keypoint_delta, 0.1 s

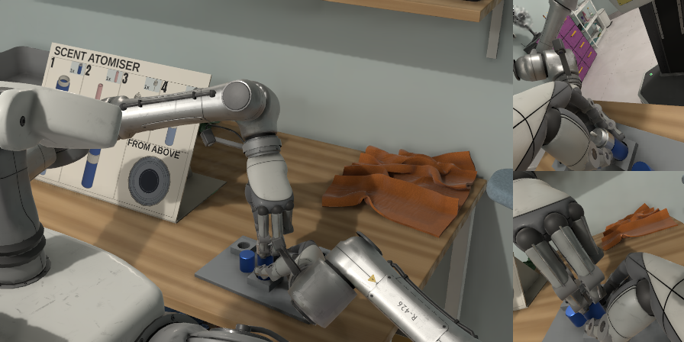R 10 771 1091, -66 51 55, 64 0 77, 11, tips 15 31 134, 16 68 135, 7 48 67, -11 46 60. L 5 727 1096, 1 100 0, -27 0 96, 24, tips 15 -31 135, 26 -72 136, 7 -71 135, -11 -44 68. Camera 816, -1 47 88, 100 1 0

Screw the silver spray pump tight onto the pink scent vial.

R500500500507500508493500491t503536485i507467484m500500501r500499501 L500499499488500500511500500t500500500i500499499m500499500r500500501
